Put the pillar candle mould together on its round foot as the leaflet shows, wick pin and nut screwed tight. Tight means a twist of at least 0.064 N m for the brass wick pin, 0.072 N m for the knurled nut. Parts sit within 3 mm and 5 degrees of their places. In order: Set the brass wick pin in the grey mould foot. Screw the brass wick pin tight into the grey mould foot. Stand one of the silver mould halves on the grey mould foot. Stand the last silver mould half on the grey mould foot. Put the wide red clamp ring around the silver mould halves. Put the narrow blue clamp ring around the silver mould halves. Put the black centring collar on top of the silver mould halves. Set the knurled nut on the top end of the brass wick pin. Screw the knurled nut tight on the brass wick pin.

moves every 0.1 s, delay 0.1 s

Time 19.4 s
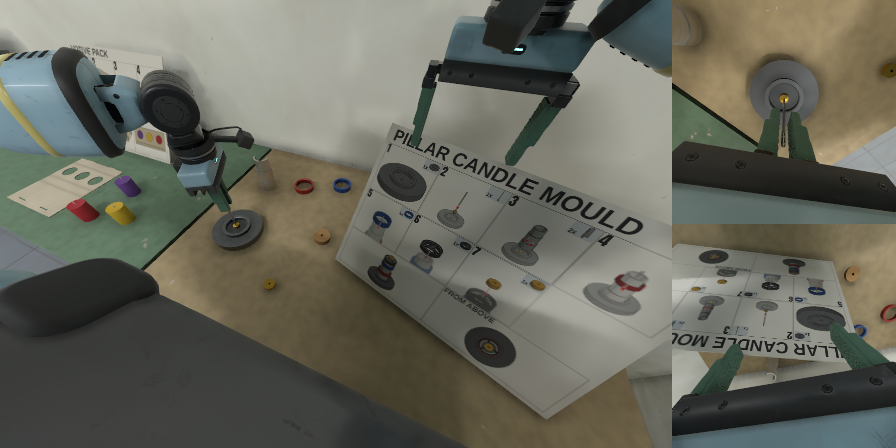C551 R539548317500600500407500536110e587525265 L436596335500600500523500403008e373531292

hold
L500501499500503500500
L500501499500517500500
L500501500501534500500
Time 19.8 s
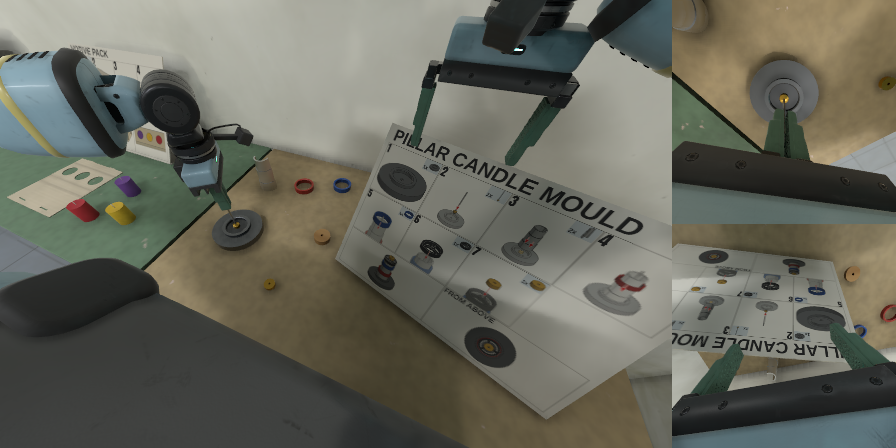C551 R539548317500600500407500536110e587525265 L436596335500600500528500404003e373532292

L500501500501548500500
L500501500501556500500
L500501500501559501500
L500501500501559501500e499503500
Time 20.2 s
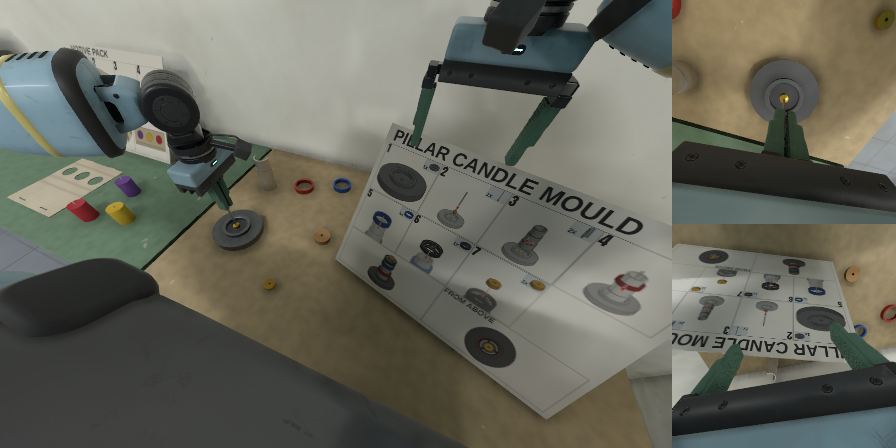C551 R539548317500600500407500536110e587525265 L436596335500600500464500407003e373531292

L500501500501560500500
L500501500501560500500
L500501500501559500500
L500501500501559500500
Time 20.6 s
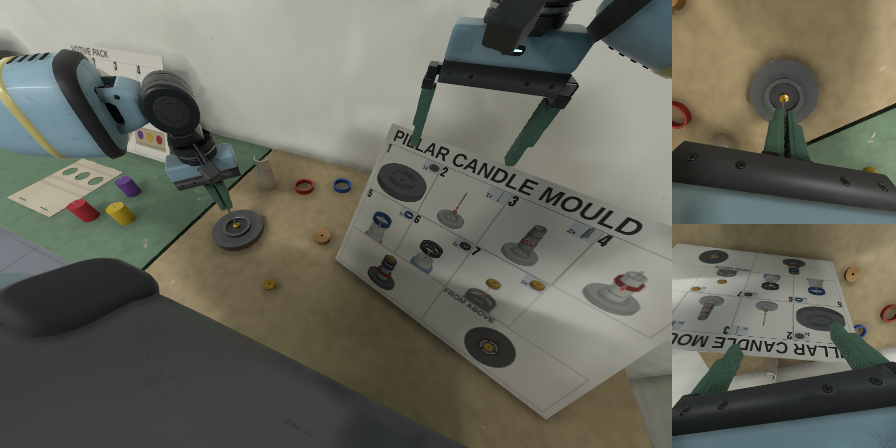C551 R539548317500600500407500536110e587525265 L436596335500600500405500469003e373532292

L500501500501559500500e500503500
L500501500501558500500
L500501500501559500500
L500501500501559500500e498503499
